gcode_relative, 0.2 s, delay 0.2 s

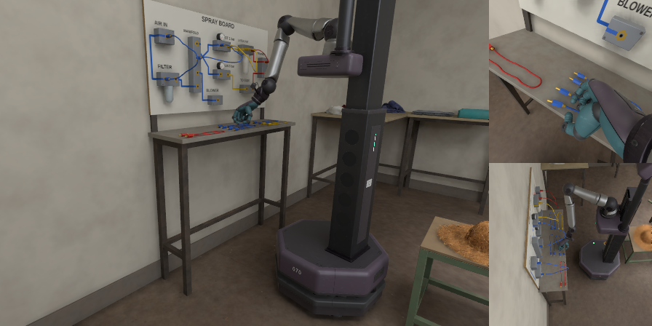R 427 223 806, -17 34 -93, 95 30 -6, 10, tips 18 29 106, 17 65 108, 6 43 74, -10 40 66, -22 39 60. Base. Camera -670 1207 996, 71 -66 -25, -67 -74 2

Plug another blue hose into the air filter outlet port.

G91 G1 X-0.2 Y0.9 Z0.6 A0.2 B-0.1 C0.2 S10.0
